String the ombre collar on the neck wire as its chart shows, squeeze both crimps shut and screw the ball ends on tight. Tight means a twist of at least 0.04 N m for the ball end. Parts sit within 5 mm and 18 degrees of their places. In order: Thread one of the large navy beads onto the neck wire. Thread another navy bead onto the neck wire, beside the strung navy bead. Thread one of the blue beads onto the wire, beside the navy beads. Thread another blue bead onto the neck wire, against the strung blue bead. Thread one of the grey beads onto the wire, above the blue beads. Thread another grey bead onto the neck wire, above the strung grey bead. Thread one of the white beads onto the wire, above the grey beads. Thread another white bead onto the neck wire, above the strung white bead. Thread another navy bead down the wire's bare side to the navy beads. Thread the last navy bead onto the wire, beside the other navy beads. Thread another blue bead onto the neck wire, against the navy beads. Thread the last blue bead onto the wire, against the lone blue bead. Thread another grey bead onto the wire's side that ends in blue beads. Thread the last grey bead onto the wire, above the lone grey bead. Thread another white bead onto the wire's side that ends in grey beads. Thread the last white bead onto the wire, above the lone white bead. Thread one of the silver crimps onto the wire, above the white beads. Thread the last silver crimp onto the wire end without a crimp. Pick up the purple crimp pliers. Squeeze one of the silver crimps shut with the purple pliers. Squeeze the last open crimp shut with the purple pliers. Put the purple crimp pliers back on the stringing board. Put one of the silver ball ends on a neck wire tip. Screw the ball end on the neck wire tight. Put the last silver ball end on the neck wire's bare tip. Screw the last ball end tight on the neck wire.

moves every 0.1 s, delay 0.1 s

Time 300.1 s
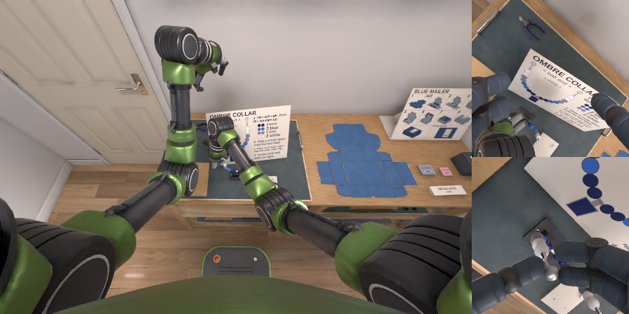C560 R486696359514596523551473582007t500487629i512511630m488512631e532640286 L479609390493591541581482555072t500545645i512457647m488456646e459630306

Rt500499500i500495500
Rt500501499i500501500m500498499
Rt500508495i500496497m500491496
Rt500516489i500491493m500486493
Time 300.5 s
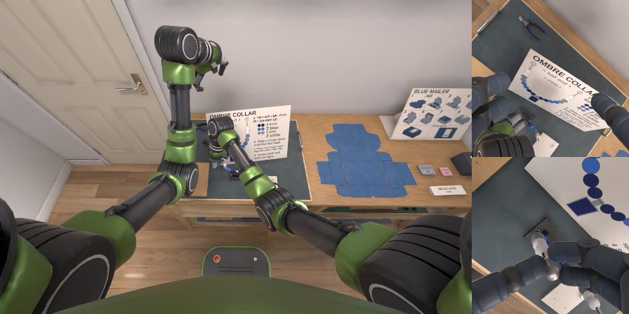C560 R486696359514596523551473582004t500489630i512507630m488513631e532640286 L479609390493591541581482555072t500545645i512457647m488456646e459630306

Rt500517487i500489492m500485491
Rt500514490i500491495m500483491
R501500498500501500500t500511492
Ri500491496m500487492
